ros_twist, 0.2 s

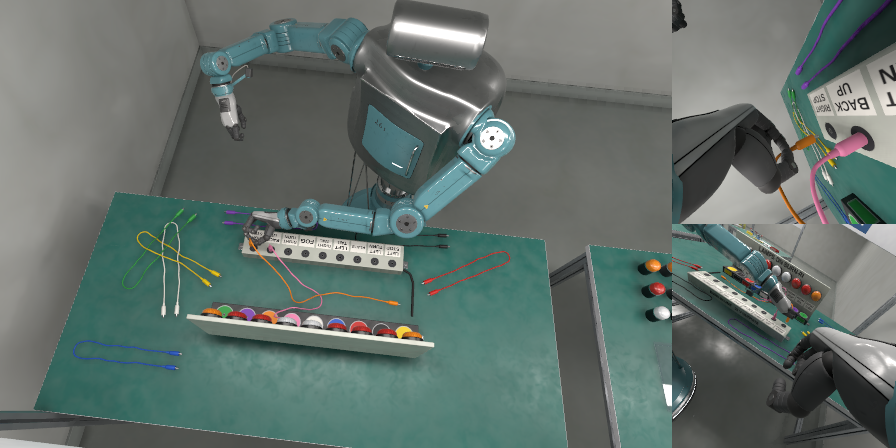R 367 -401 189, -16 20 -97, 77 64 1, 10, tips 18 29 106, 18 65 107, 7 43 74. L 602 -149 111, 89 -2 -46, 3 100 0, 0, tips 19 -37 107, 20 -48 108, 6 -45 62. Base. Camera 801 345 1293, -33 -26 -91, -67 74 3

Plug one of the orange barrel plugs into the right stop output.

right_twist: {linear: {x: 0.000, y: 0.000, z: 0.000}, angular: {x: 0.00, y: 0.00, z: 0.00}}
right_gripper: {position: 0.010}
right_thumb: {thumb_x: 0.000, thumb_y: 0.000, thumb_z: 0.000}
right_index: {index_x: 0.000, index_y: 0.000, index_z: 0.000}
right_middle: {middle_x: 0.000, middle_y: 0.000, middle_z: 0.000}
left_twist: {linear: {x: 0.003, y: -0.003, z: -0.023}, angular: {x: 0.00, y: 0.00, z: 0.00}}
left_gripper: {position: 0.000}
left_thumb: {thumb_x: -0.005, thumb_y: 0.040, thumb_z: 0.035}
left_index: {index_x: -0.010, index_y: -0.025, index_z: 0.040}
left_middle: {middle_x: 0.000, middle_y: -0.007, middle_z: -0.008}
cmd_vel: {linear: {x: 0.000, y: 0.000}, angular: {z: 0.00}}
